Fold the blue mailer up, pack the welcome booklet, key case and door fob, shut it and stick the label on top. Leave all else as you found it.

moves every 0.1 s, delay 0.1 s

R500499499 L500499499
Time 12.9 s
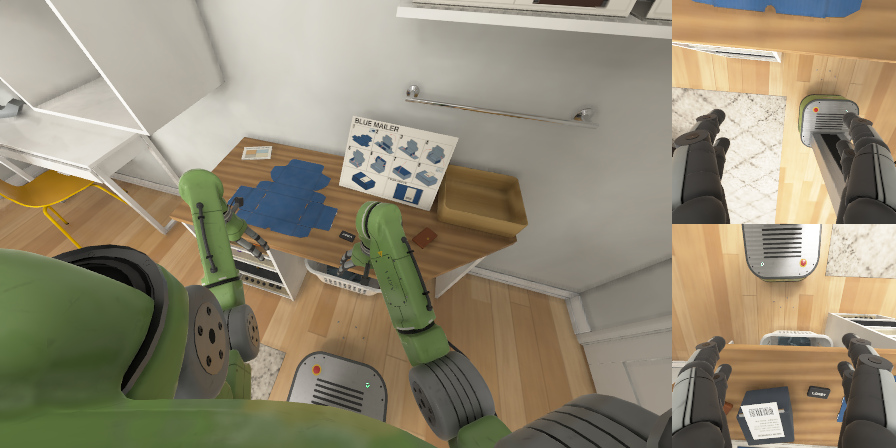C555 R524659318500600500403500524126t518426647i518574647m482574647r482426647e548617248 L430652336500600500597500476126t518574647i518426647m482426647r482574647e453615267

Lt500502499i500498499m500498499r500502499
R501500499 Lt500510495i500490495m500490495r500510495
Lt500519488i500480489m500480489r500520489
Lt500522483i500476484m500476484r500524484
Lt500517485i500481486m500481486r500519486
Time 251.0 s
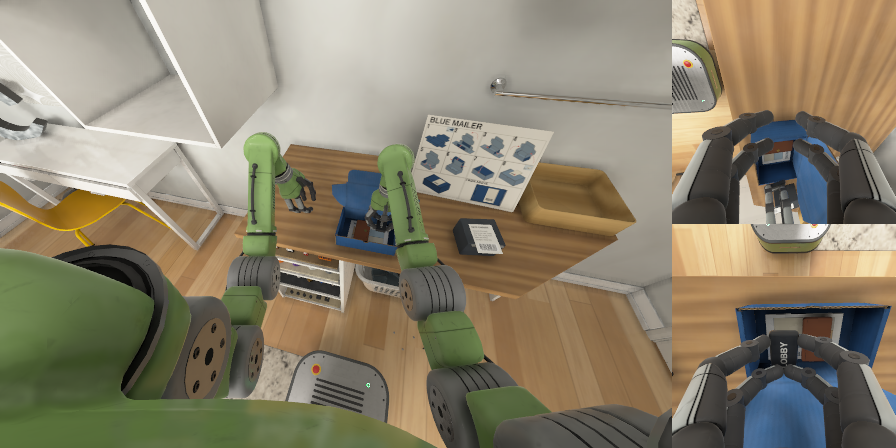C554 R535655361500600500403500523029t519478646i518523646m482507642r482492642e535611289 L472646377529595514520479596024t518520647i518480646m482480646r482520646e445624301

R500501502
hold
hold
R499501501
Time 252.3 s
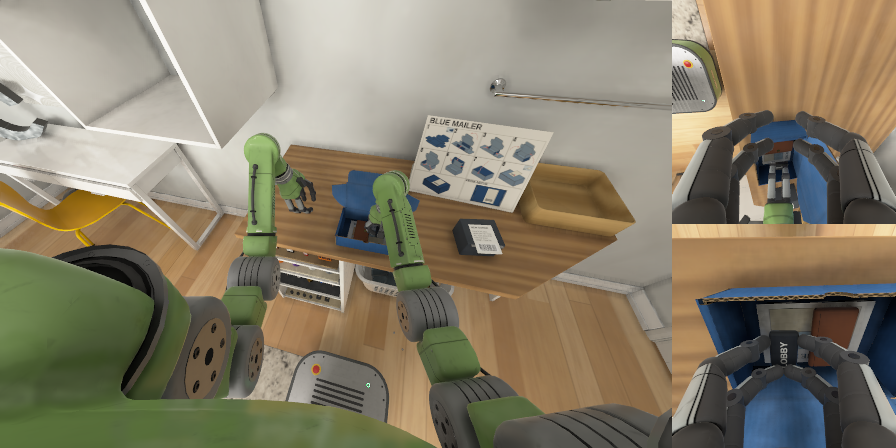C554 R537674366504599517403500523029t519478646i518523646m482507642r482492642e535625282 L472647377529595514520479596024t518520647i518480646m482480646r482520646e445624301

R499512501t500506498i500491497
Rt500501500i500499500
R499504500t500499500i500501500m500501500r500499500
Rt500498500i500501500m500502500r500498500
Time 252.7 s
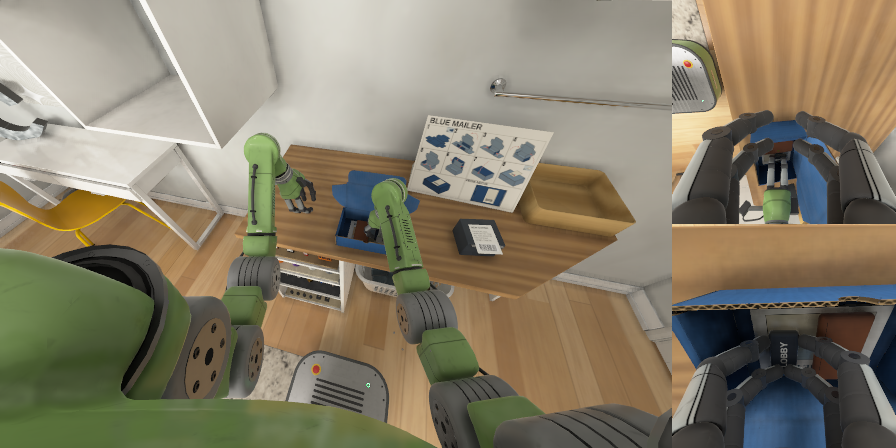C554 R537677366504598517403500523031t519477647i518524646m482507642r482492642e535625281 L472647377529595514520479596024t518520647i518480646m482480646r482520646e445624301

Rt500498500i500502500m500503500r500497500
Rt500497500i500503500m500504501r500496501
Rt500493500i500507500m500514503r500488503
Rt500492500i500508501m500515504r500486504
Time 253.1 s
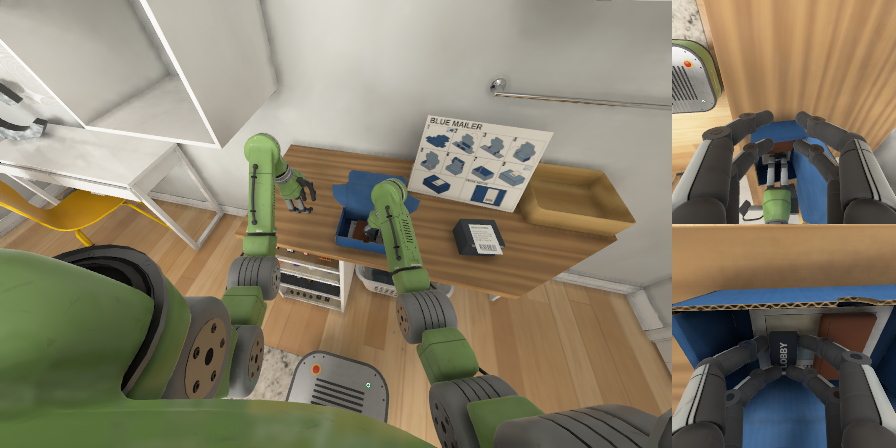C554 R537677366504598517403500524034t519475646i518525646m482510642r482488642e535625281 L472647377529595514520479596024t518520647i518480646m482480646r482520646e445624301

Rt500493500i500507500m500518504r500483504
Rt500495500i500502500m500517504r500484504
R500499500m500508502r500483504
R500490500i500498500m500501500r500485503
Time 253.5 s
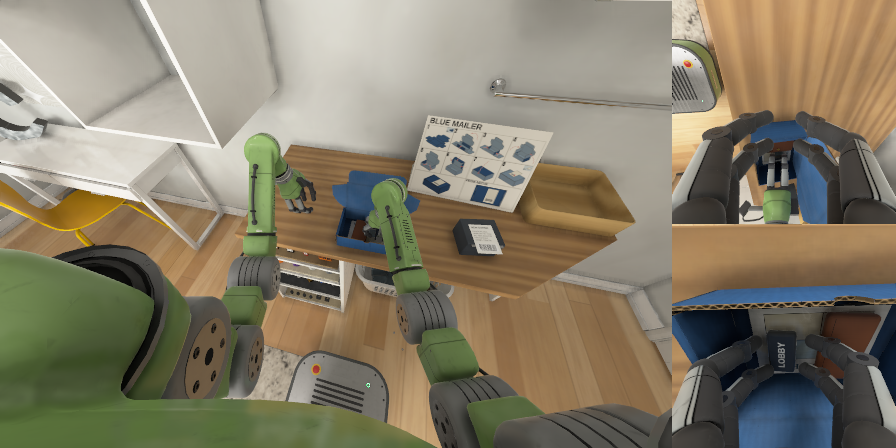C554 R537677366504598518403500524048t519468647i518532646m482530647r482473646e535625281 L472647377529595514520479596024t518520647i518480646m482480646r482520646e445624301

R499473500r500498501
R498459498t500503500i500497500r500505499
R495454491t500505500i500498500m500499500
R492458480
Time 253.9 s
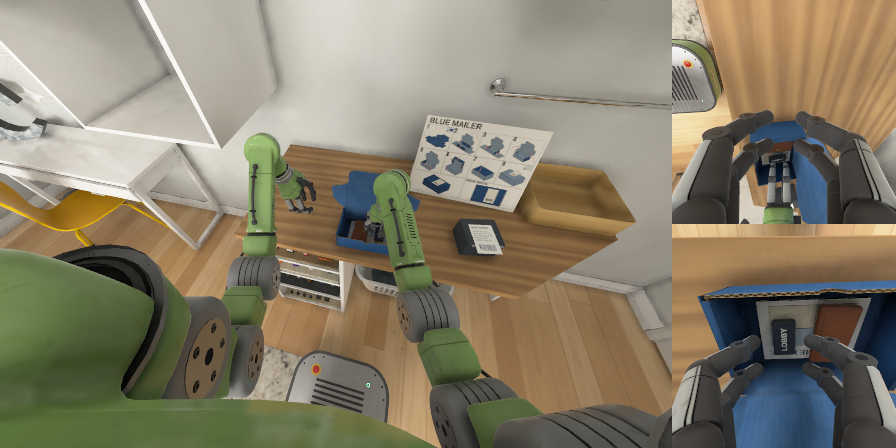C554 R537663365504598518403499524045t519468647i518529646m482529646r482469647e535620281 L472647377529595514520479596024t518520647i518480646m482480646r482520646e445624301

R493459482500500499500t500504500i500495500m500496500r500505500 L507503495500500498500
R495457497503500498500t500505500m500495500r500505500 L522505487499500495500
R497455509506500498500t500505500i500495500r500505500 L533507481498501494500
R498455512507500498500t500505500i500495500m500496500r500505500 L536508479498501493500
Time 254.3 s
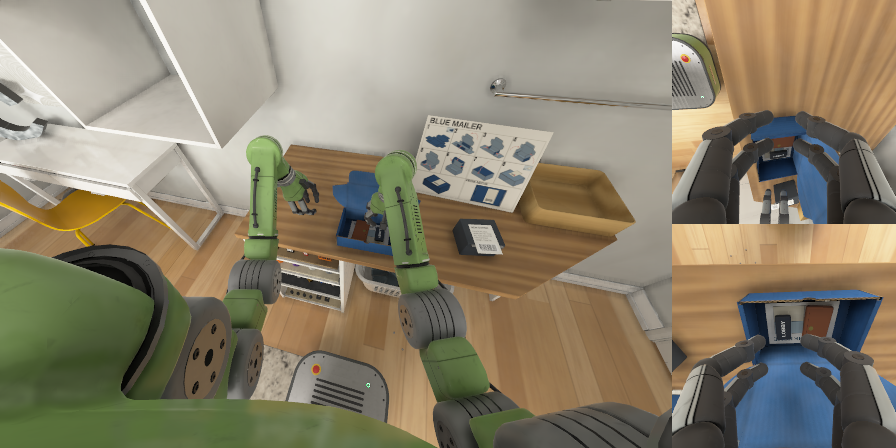C554 R535644361505597522403500524035t519474647i518525646m482525646r482474646e534614280 L479648373533593514519479596024t518520647i518480646m482480646r482520646e447627297

R498455513507500498500t500505500i500496500m500496500r500505500 L535508478498501492500
R498455513507500498500t500502500i500498500m500498500r500502500 L534508478498501492500
R500459518506500498500t500506498i500492498m500491498r500508498 L534510478498501492500
R502466528504500499500t500501500i500499500m500499500r500502500 L533514479497502491500
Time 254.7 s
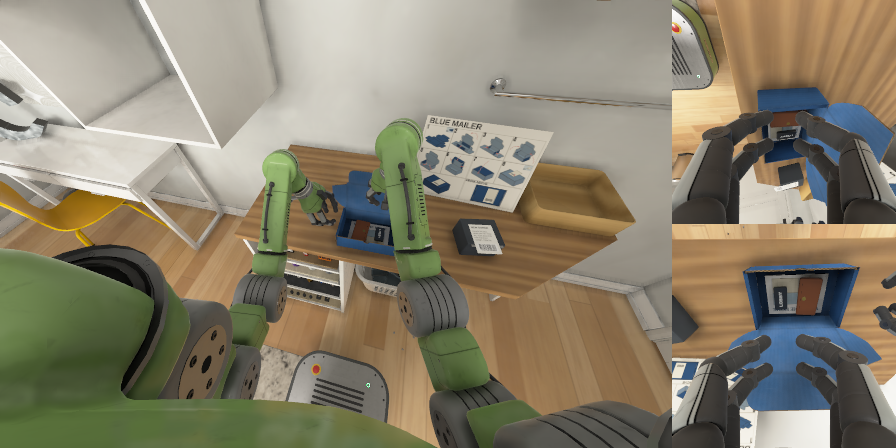C554 R535624367508594533403500523026t519479646i518521646m482522646r482479646e532604284 L496650364543589511518479596024t518520647i518480646m482480646r482520646e450631289

R506476538503500499500t500505499i500493498m500493498r500508498 L532518480497502490500
R509484544t500498501i500503501m500502501r500498501 L532520481497501490500
R508491536 L523517485498501492500
R503497518 L509509493
